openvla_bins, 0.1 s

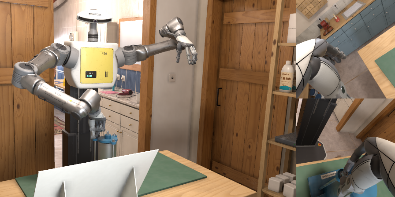R -253 188 1524, -3 99 17, 21 -16 96, 4, tips 17 37 122, 18 66 123, 7 48 68, -12 47 61. L 199 -209 1768, -4 99 17, -56 -16 81, 104, tips 9 10 133, 25 -112 135, 7 -113 135, -11 -113 131. Base. Camera 626, 4 -99 -16

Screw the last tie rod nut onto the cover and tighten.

128 128 129 130 89 121 17 128 128 128 128 128 128 128 128 128 128 128 128 128 128 128 128 128 128 255 128 128 128 128 128 128 128 128 128 128 128 128 128 128 128
